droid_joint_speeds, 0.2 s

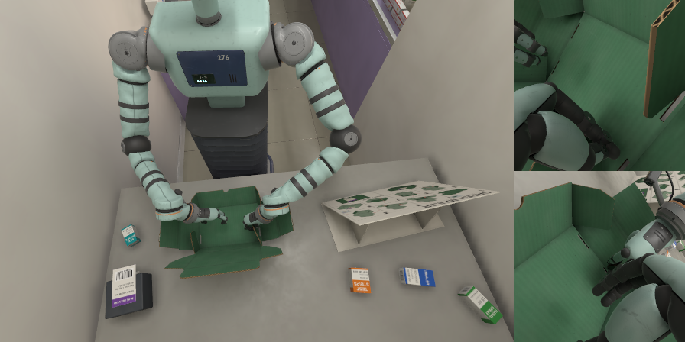R joints 35 19 -33 85 88 -90 -34, 448 -38 881, 12 1 -99, -11 99 -1, 51, tips 13 7 105, 18 72 106, 3 70 105. L joints 49 42 -71 87 83 -49 -25, 452 110 827, 17 15 -97, -10 99 13, 0, tips 9 -39 102, 16 -30 100, 3 -47 104. Torso joints 340. Base. Camera 648 152 1713, -43 -4 -90, -1 100 -4

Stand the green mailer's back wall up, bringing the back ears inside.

[0.16, 0.41, 0.11, 0.29, 0.26, -0.28, 0.20, 0.52, 0.000, 0.014, 0.000, 0.000, -0.015, 0.000, 0.000, 0.000, 0.000, 0.00, 0.00, 0.00, 0.00, 0.01, 0.00, -0.01, 1.00, 0.000, 0.000, 0.000, 0.000, 0.000, 0.000, 0.000, 0.000, 0.000, 0.000, 0.000, 0.000, 0.00]
